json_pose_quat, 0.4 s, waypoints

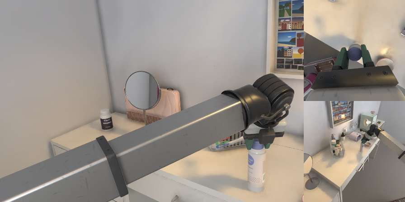R 922 423 149, 5 50 -87, 99 -11 -1, 35. Camera 629 -245 509, 3 95 -31, 99 -7 -10
{"arm": {"position": [0.922, 0.423, 0.149], "rotation": [0.174, -0.721, -0.644, -0.190], "gripper": 0.035}}

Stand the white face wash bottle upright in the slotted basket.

{"arm": {"position": [0.922, 0.428, 0.179], "rotation": [0.176, -0.719, -0.644, -0.192], "gripper": 0.000}}
